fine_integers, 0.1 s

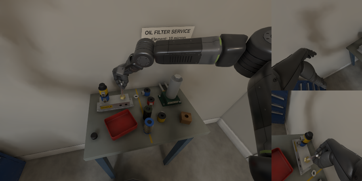R 537 -45 942, 0 0 -100, 76 65 0, 0, tips 16 36 124, 17 58 125, 7 44 71, -10 41 63, -21 39 57. L 468 369 1188, 0 0 -100, -100 0 0, 96, tips 15 12 123, 21 -106 124, 4 -106 125, -13 -107 122, -28 -104 102. Base. Head -12 38. Camera 136 -18 1305, 69 -17 -70, -21 -98 3
53692,-4528,94201,13150,28515,54,0,1626,3592,12396,1661,5790,12481,666,4356,7088,-975,4054,6304,-2053,3869,5704,46787,36864,118781,22211,-22199,-33,9600,1508,1200,12309,2108,-10565,12424,400,-10619,12530,-1252,-10689,12154,-2813,-10437,10222,0,0,0,-2168,6635

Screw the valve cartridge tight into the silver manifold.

53772,-4480,94201,18777,25172,8,0,1638,5109,11852,1866,4327,11902,665,4354,6865,-979,4062,6070,-2028,3891,5440,46737,36939,118765,22224,-22205,-38,9600,1508,1200,12309,2108,-10565,12424,400,-10619,12530,-1252,-10689,12154,-2813,-10437,10222,4,-3,0,-2169,6632
